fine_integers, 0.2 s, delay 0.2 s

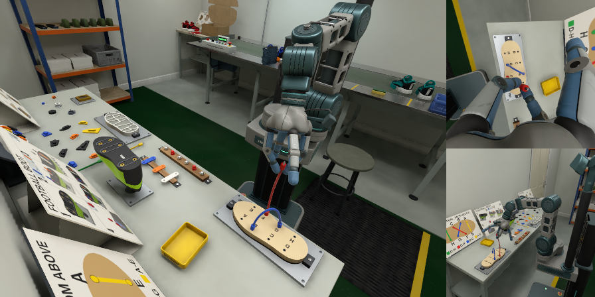R 487 172 236, 33 18 -93, 50 -87 1, 3, tips 0 -10 159, 111 0 148, 0 12 159, -111 0 148. Base. Camera 982 288 609, -70 -43 -57, -56 82 7
48734,17192,23622,-28935,-7759,-5658,345,0,-1039,15929,11073,0,14813,0,1206,15898,-11118,0,14839,0,0,0

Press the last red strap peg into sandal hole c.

52057,18727,22123,-29018,-8593,-4508,0,0,462,15126,10014,0,15417,0,-797,14795,-10415,0,15291,-5,0,-2
